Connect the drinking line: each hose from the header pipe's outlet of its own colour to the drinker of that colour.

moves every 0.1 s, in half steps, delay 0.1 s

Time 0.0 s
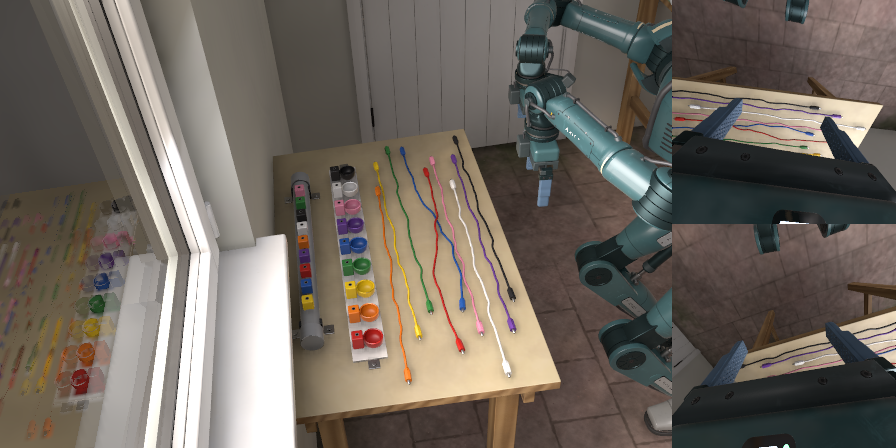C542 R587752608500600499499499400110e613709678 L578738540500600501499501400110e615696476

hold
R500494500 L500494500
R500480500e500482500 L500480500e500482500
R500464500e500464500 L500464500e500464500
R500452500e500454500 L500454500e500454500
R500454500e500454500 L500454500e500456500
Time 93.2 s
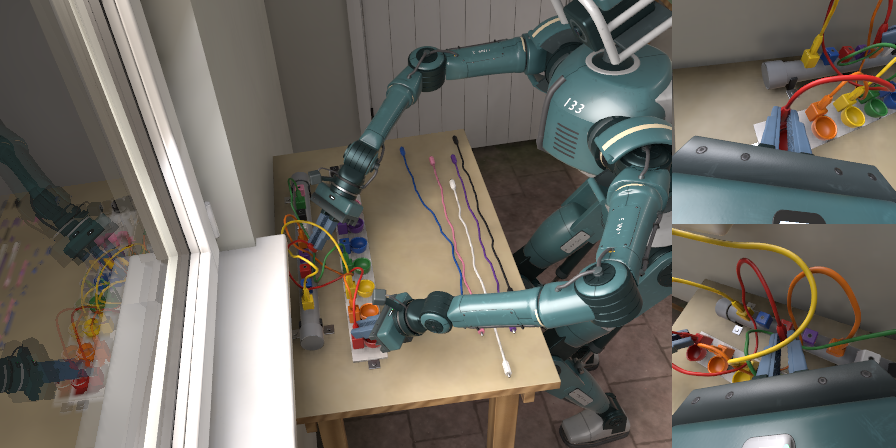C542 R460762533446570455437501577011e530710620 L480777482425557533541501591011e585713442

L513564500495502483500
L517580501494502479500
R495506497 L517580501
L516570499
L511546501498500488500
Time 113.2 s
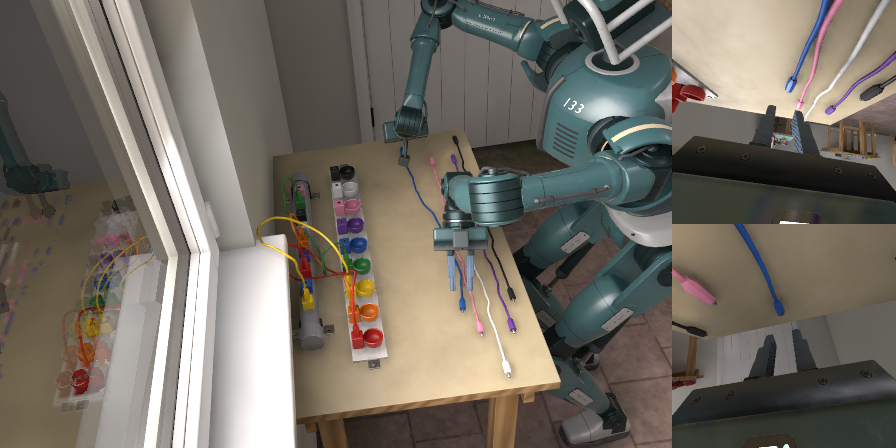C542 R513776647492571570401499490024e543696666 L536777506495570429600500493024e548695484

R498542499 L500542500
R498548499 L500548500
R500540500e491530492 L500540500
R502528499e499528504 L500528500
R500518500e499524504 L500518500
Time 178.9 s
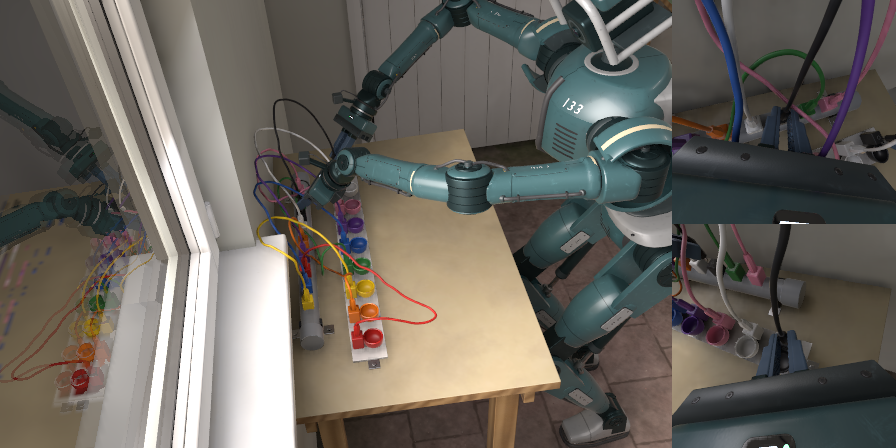C542 R468773623442570459442500582012e558706685 L448767573435571526538501593012e540712512

R501520502501502498500 L498520501499500498500
R504526501503502495500 L500522500
R505524503503500495500 L501522498
R505522503 L501520498497498497500
hold
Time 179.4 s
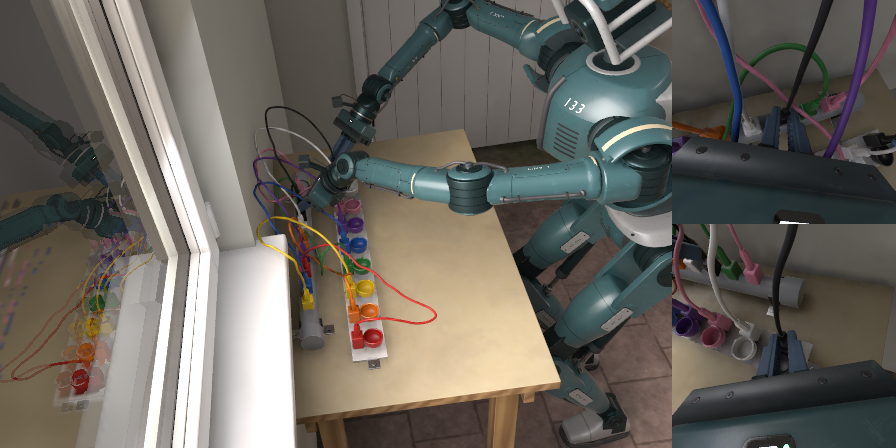C542 R467775623441570459443500582012e557707685 L448769573434570527538500593012e540713513

hold
hold
R507538504505500490500 L499532498498500492500
R510554505506500486500 L499548496495500489500
R512568507507500483500 L501562496494498487500
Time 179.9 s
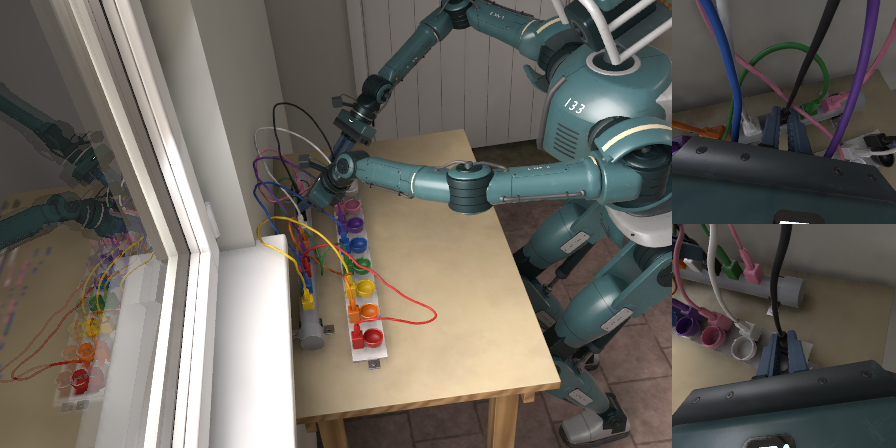C542 R467775623441570460443499582012e556707684 L448769573435571526537500593012e541714514

R515580508511500480500 L500572494493498485500
R516576510 L500566494
R515572508509500481500 L500562494
R510548505505500488500 L501542496496500493500
R505522503502500493500 L501518498499500498500
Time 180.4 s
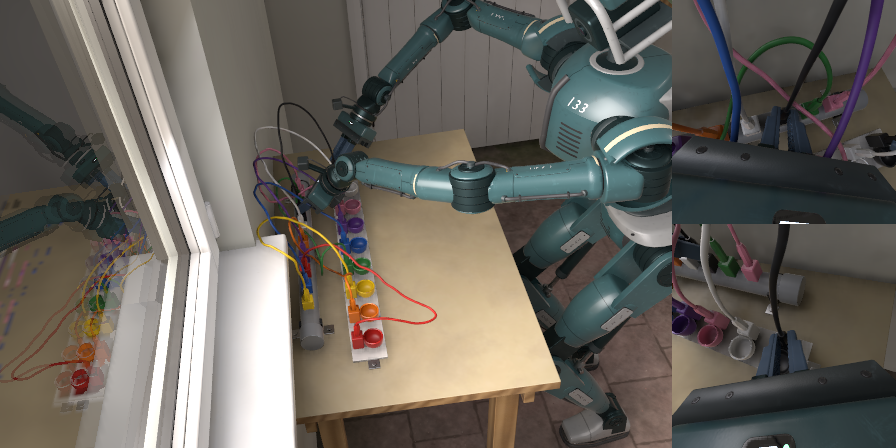C542 R467776623441570460443499582012e556708684 L448770574435572526537501593012e541715515

R502508501501498496500e502492501 L501506498500500500500
R502498499499498498500 L502496499500500500500
R502496499500500500500 L502494499
hold
R502494499
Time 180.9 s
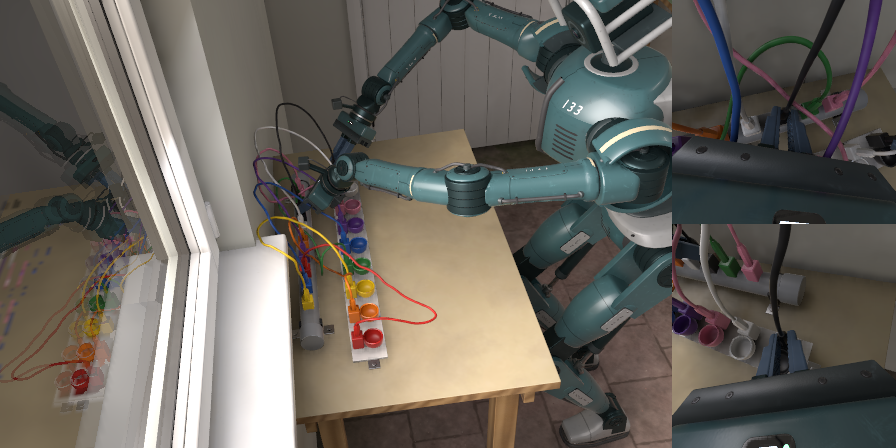C542 R467776623442570459443500582012e557707685 L448770574435571526538501593012e540714513

hold
R502498499 L502498499
hold
hold
hold
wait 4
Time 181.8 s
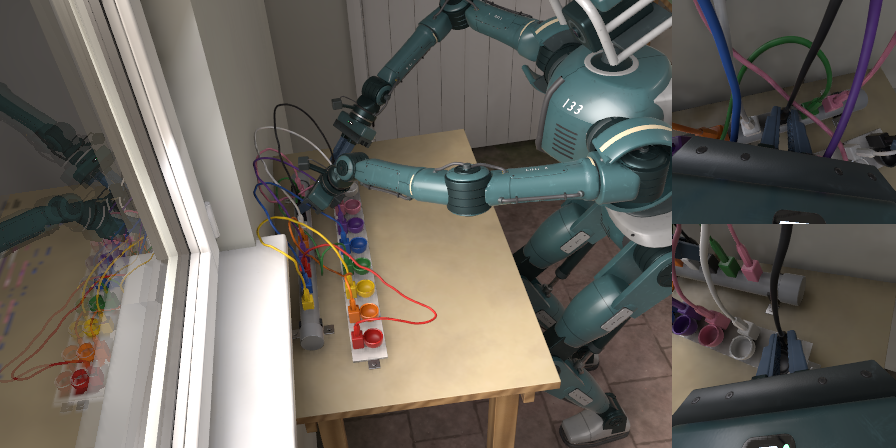C542 R467776623442570459443500582012e557707685 L448770574435571526538501593012e540714513

R500498500500500500512 L500498500500500500512
hold
hold
hold
hold
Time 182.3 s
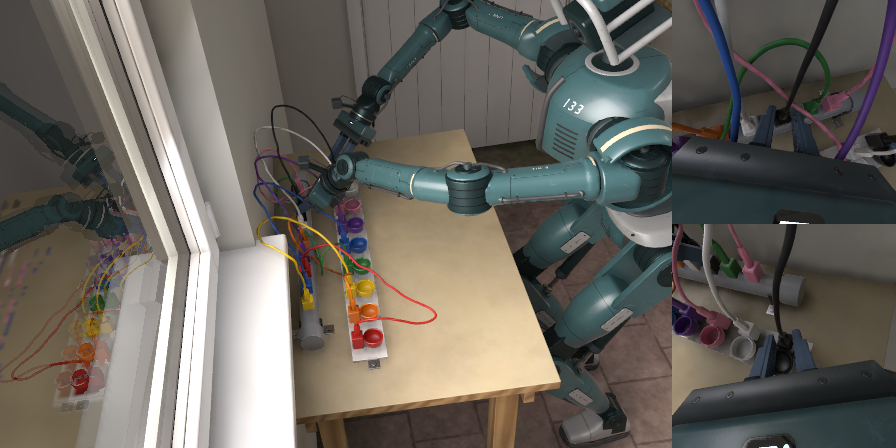C542 R467776623442570459443500582024e557707685 L448770574435571526538501593024e540714513

R505496503 L507494496
R511488507 L519482492
R521476513 L537468484
R531464520500500500503 L558460476
R537458524 L575464466
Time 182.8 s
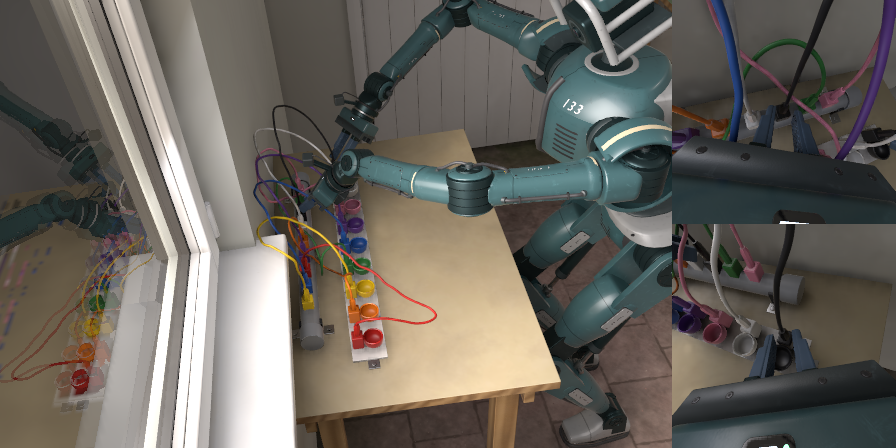C542 R471772626442570459443500582024e562705689 L453765571434571526537501593024e541706503

R542460529500498500512 L591474462500500500503
R547464532 L597484460
R550466533500500500523 L599486461500500500515e529466424
R550468533 L597480462
R550470533500500500517 L595470461499500498519
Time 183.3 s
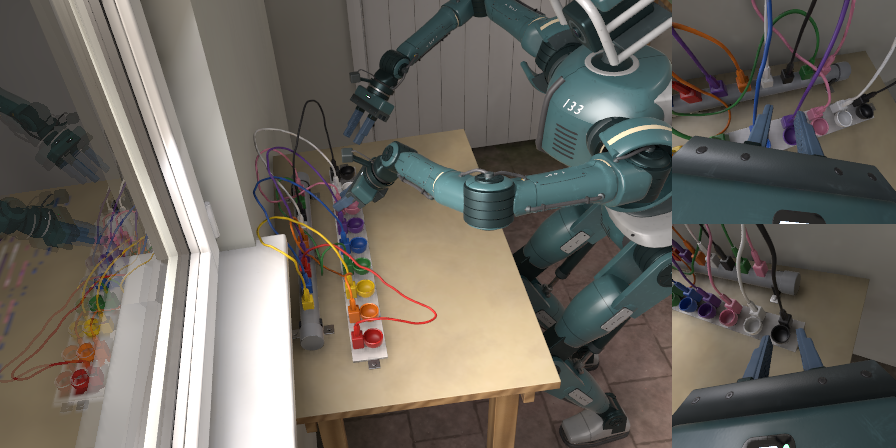C542 R483762634441570459443500582043e578706698 L478758562434570526537501593039e548697482

R549470531 L589462462
R547472532499500498504 L584458466499500498512
R537478526 L567466473e532472461
R524484518 L547476482e523476474
R513494509 L526488488
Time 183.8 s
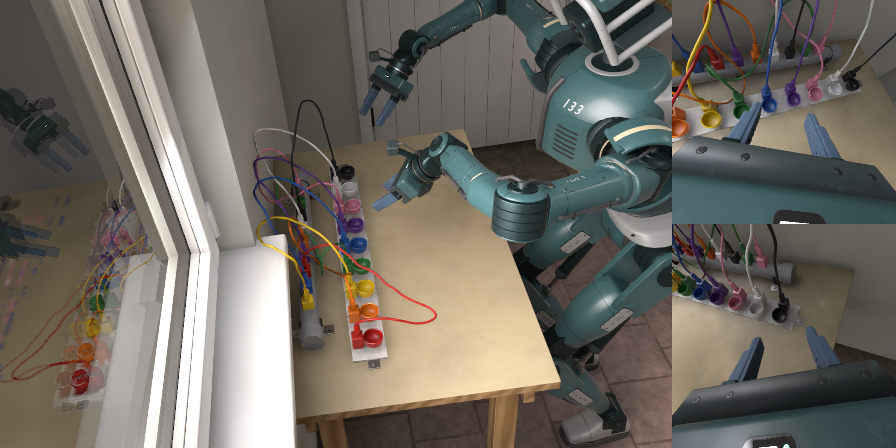C542 R494754642442570459443500582059e592710702 L499749553434571526537501593060e557690469

R506498505
hold
hold
hold
hold
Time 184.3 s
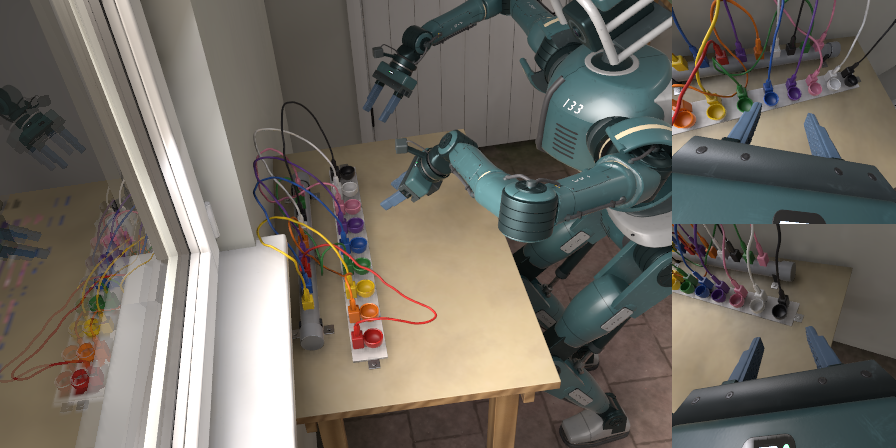C542 R496754643442570459443500582059e593710703 L501748552435571526537500593060e557690468

hold
hold
hold
hold
hold
hold
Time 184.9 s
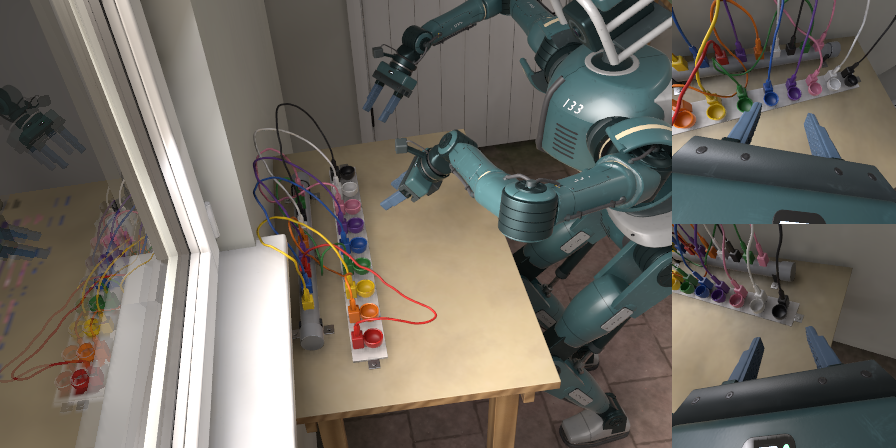C542 R496754643442570459443500582059e593710703 L501748552435571526537500593060e557690468

hold
hold
hold
hold
hold
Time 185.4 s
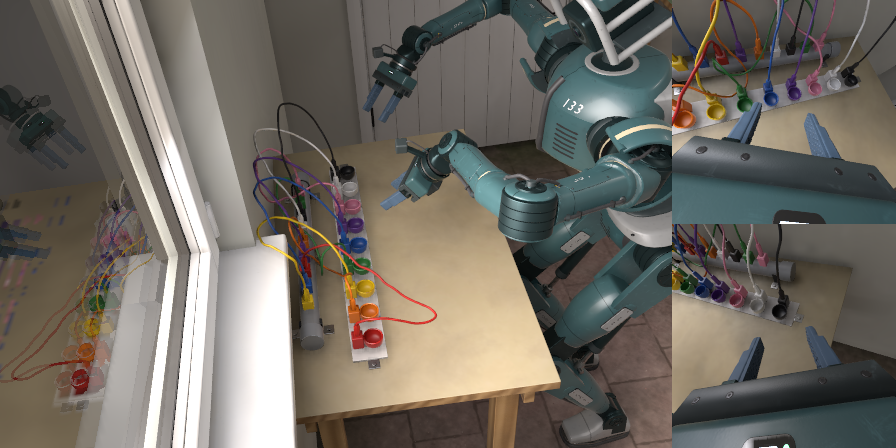C542 R496754643442570459443500582059e593710703 L501748552435571526537500593060e557690468

hold
hold
hold
hold
hold
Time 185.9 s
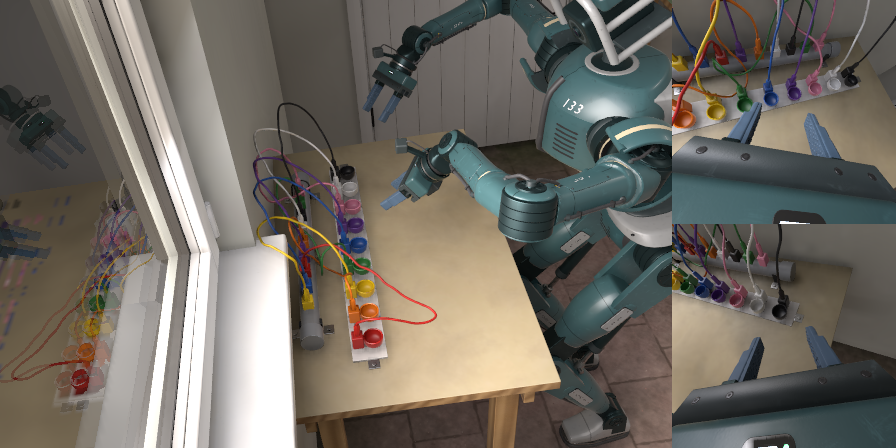C542 R496754643442570459443500582059e593710703 L501748552435571526537500593060e557690468

done
